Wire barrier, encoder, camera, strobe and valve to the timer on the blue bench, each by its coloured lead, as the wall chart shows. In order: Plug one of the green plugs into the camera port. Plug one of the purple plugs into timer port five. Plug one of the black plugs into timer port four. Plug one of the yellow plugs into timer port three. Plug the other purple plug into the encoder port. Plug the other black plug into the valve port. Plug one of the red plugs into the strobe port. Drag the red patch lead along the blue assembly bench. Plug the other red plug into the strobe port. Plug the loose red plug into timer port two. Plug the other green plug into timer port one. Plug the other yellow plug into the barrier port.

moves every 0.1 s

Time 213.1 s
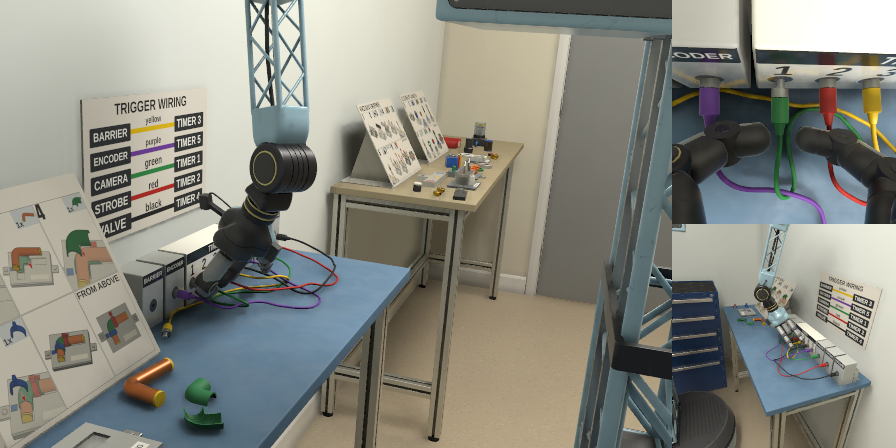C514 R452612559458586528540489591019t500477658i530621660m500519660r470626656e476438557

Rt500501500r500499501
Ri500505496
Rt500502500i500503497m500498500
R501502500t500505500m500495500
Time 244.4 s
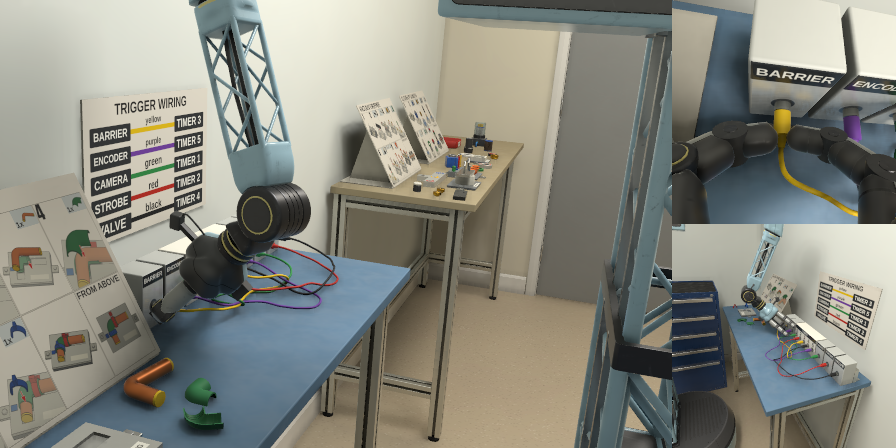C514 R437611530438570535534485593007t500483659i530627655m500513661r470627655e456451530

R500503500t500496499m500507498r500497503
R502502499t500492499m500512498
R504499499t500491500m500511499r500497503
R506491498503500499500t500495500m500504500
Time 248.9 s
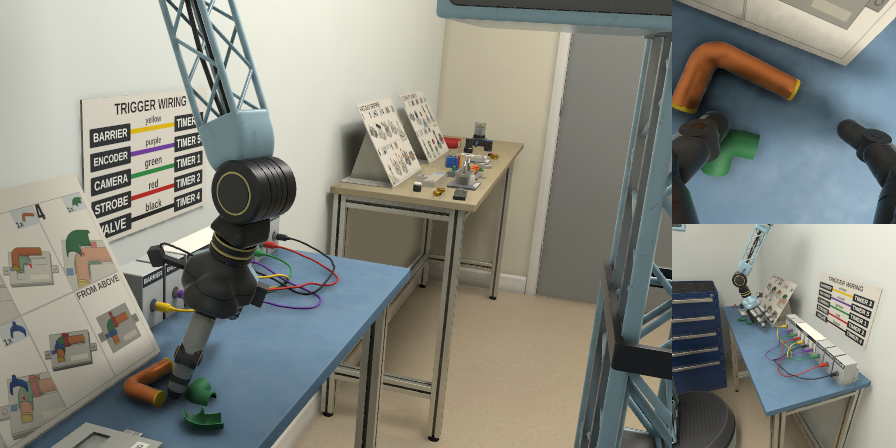C514 R455613489469593518508484598098t500438676i530625657m500560678r470625657e446440504

R513500496
R515501498
R515500500
R515500501
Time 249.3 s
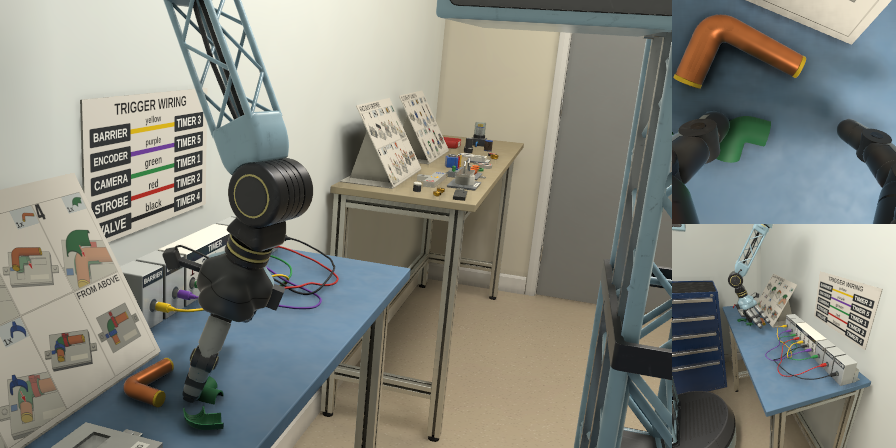C514 R460613488469593517508484598098t500438676i530625657m500560678r470625657e446442505

R516501502
R517500501
R516500501
R514500502
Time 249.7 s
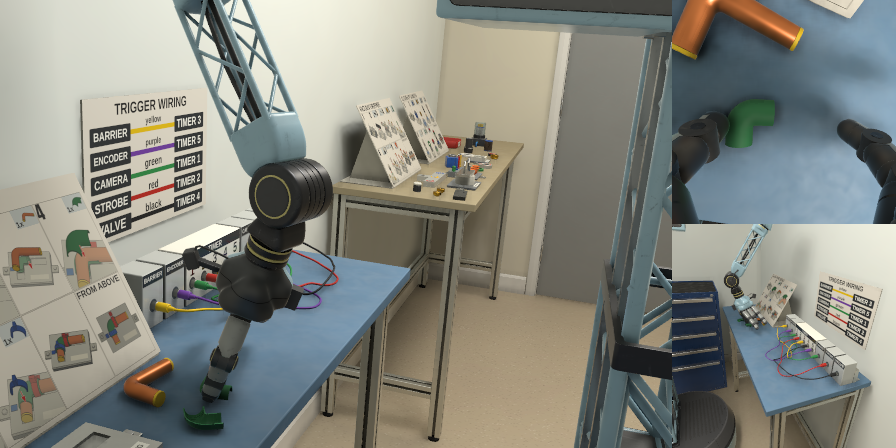C514 R467613488468593518508484598098t500438676i530625657m500560678r470625657e446445507

R509500501
hold
hold
hold
R502501504e499499499
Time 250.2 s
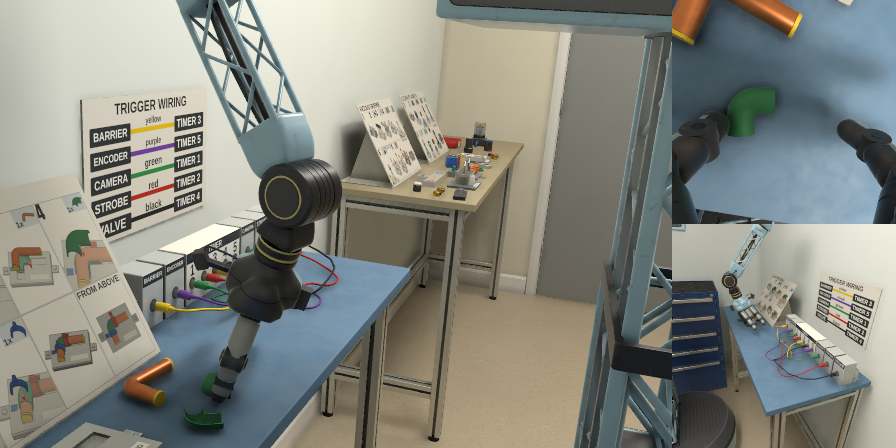C514 R469613489469593518508484598098t500438676i530625657m500560678r470625657e447446508

R504501508
R506500509
R507500509
R507500508
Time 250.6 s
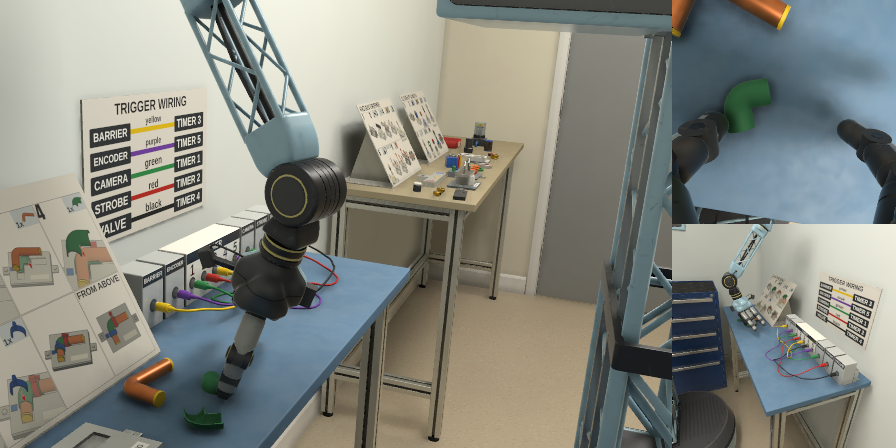C514 R471613492469593517508484598099t500437676i530625657m500560678r470625657e447446509

R507500507
R505501504
hold
hold
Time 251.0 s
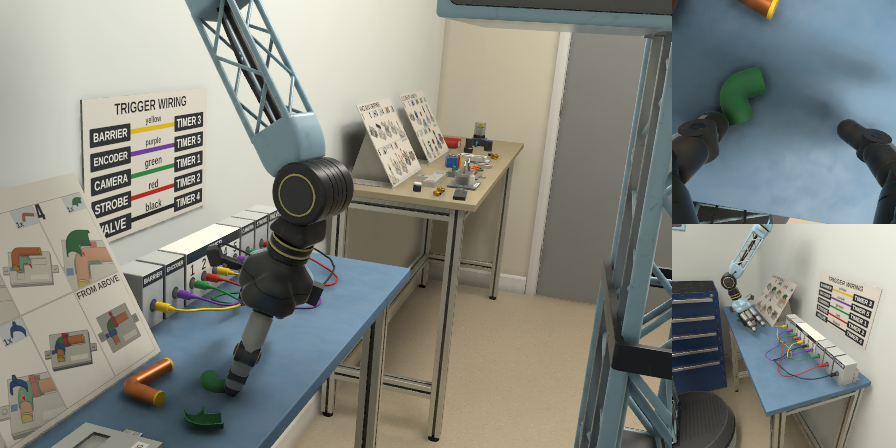C514 R473613494468593517508484598099t500437676i530625657m500560678r470625657e448447512

R500500500
hold
R500495500500500500500t500500499
R501484498500501501500
R502473498500501503500
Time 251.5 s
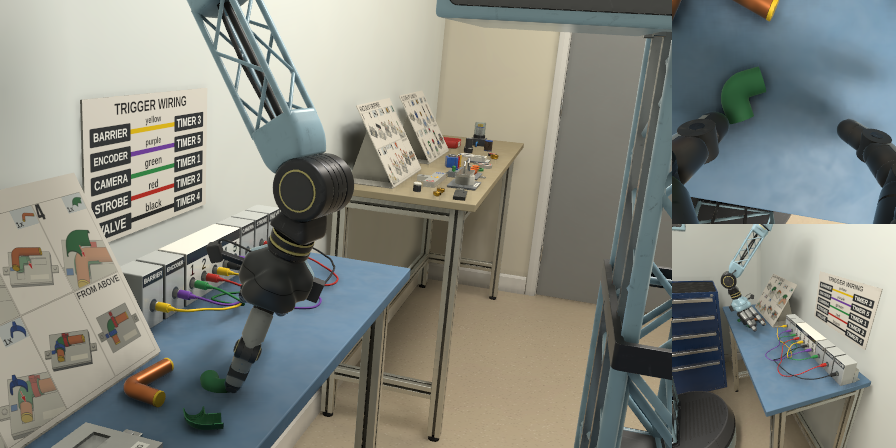C514 R473611493468593517509485598098t500438675i530625657m500560678r470625657e448444512

R503467498500501504500t500500501
R505464504499501505500
R508463514499502507500
R510463525499503509500
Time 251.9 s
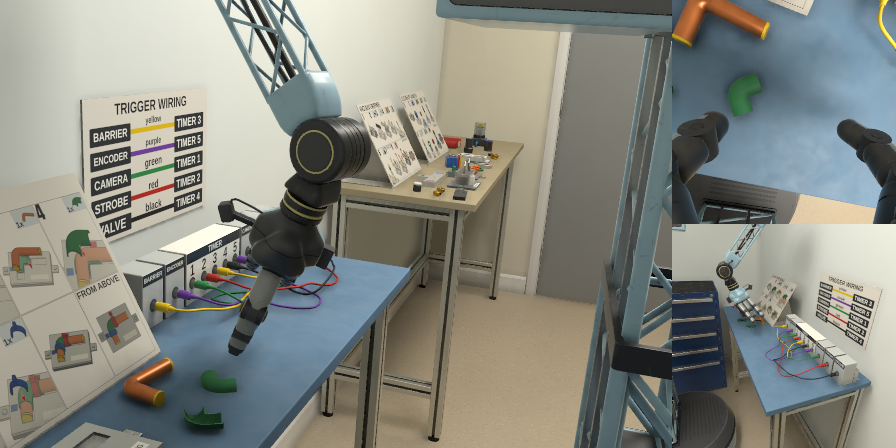C514 R475596495462591517511486598099t500438676i530625657m500560678r470625657e451434517

R512466533499503510500e521483540
R513468538499503511500e525484545
R514469542499503511500e530486548
R515470544499503511500e534486550
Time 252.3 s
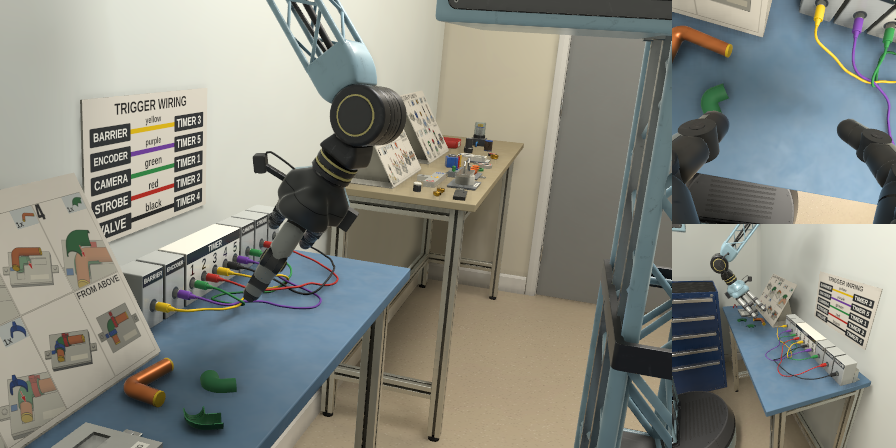C514 R479583509451585518517489598098t500438676i530625657m500560678r470625657e460427534

R514470545499503512500e536486548
R515473546499504512500e538488545
R515475548500504512500
R516479549500504511500
